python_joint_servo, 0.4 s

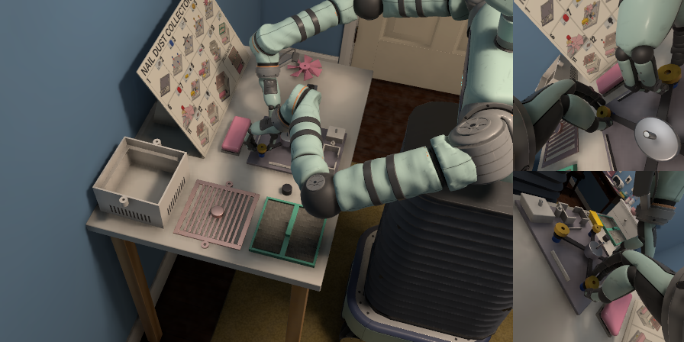R joints 71 31 -64 61 131 -82 -54, 535 -53 47, 0 0 -100, -33 94 0, 25, tips 13 21 105, 20 58 106, 6 58 105. L joints 66 31 -69 95 59 -103 122, 536 54 47, -1 -1 -100, -98 -21 1, 24, tips 13 -21 105, 20 -57 106, 5 -57 106. Torso joints 222. Base. Camera 287 992 1166, 17 -60 -78, -96 -28 1
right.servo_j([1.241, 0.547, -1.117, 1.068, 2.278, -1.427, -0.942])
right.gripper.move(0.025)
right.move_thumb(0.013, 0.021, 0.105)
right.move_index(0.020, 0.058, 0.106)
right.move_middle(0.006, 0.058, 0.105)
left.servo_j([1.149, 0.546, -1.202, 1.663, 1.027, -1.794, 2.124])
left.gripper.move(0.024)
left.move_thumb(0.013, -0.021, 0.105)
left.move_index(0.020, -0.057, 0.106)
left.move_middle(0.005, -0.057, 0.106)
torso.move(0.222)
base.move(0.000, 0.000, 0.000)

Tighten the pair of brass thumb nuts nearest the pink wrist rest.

right.servo_j([1.243, 0.548, -1.119, 1.070, 2.277, -1.431, -0.938])
right.gripper.move(0.005)
right.move_thumb(0.013, 0.024, 0.104)
right.move_index(0.020, 0.052, 0.105)
right.move_middle(0.006, 0.052, 0.105)
left.servo_j([1.150, 0.541, -1.201, 1.656, 1.037, -1.815, 2.134])
left.gripper.move(0.005)
left.move_thumb(0.013, -0.025, 0.103)
left.move_index(0.020, -0.049, 0.106)
left.move_middle(0.005, -0.052, 0.105)
